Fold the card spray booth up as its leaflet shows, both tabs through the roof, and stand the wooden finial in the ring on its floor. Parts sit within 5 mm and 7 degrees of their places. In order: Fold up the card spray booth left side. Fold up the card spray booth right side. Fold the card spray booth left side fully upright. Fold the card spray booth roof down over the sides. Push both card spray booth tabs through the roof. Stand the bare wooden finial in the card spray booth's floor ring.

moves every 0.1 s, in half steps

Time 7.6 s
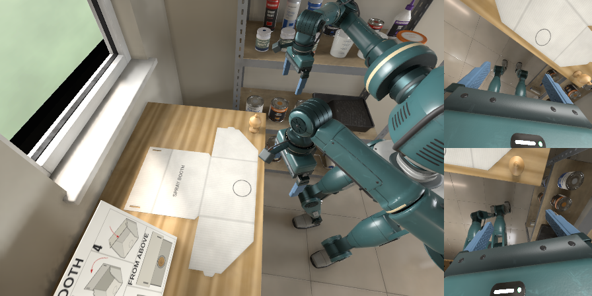C553 R567633422501600500477501597110e615593478 L544633323500600500477500597110e594588268

hold
B504502500
B514505499
B527510497
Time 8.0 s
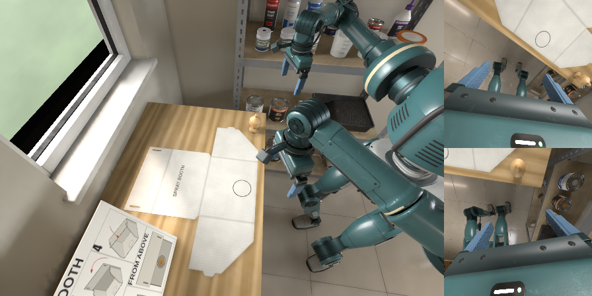C553 R564633420500600499477501597110e613593476 L541633321500600500477500597110e591588266

B539515496
B549519496
B554521495
B556522495
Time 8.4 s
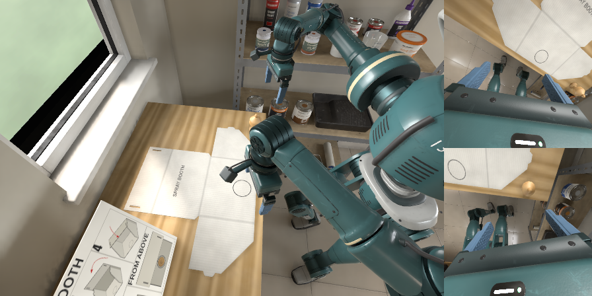C553 R545633408500600499478501598110e597593465 L521633309500600500478500598110e573588255

B553521495
B547518496
B538515496
B527510497
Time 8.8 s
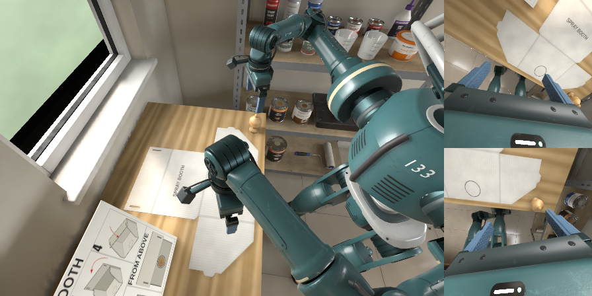C553 R530633398501600500480500598110e580593453 L504633300501600500479500598110e553588244

B514505499
hold
hold
hold
